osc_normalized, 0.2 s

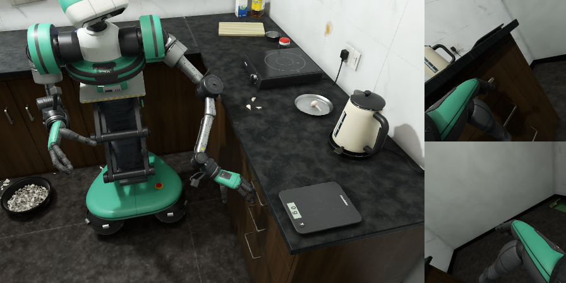R 556 -77 364, 48 74 -48, 83 -55 -2, 96, tips 15 -12 123, 21 106 124, 4 106 125, -13 107 122, -28 104 102. L 598 433 51, 26 30 -92, -50 -77 -39, 96, tips 15 12 123, 21 -106 124, 4 -106 125, -13 -107 122, -28 -104 102. Camera 1357 150 1052, -74 17 -66, 23 97 0

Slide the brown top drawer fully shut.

[0.000, 0.001, 0.000, 0.000, 0.000, 0.000, -1.00, 0.000, 0.000, 0.000, 0.000, 0.000, 0.000, 0.000, 0.000, 0.000, 0.000, 0.000, 0.000, 0.000, 0.000, 0.000, -0.008, -0.051, -0.001, 0.000, 0.000, 0.000, -1.00, 0.000, 0.000, 0.000, 0.000, 0.000, 0.000, 0.000, 0.000, 0.000, 0.000, 0.000, 0.000, 0.000, 0.000, 0.000]
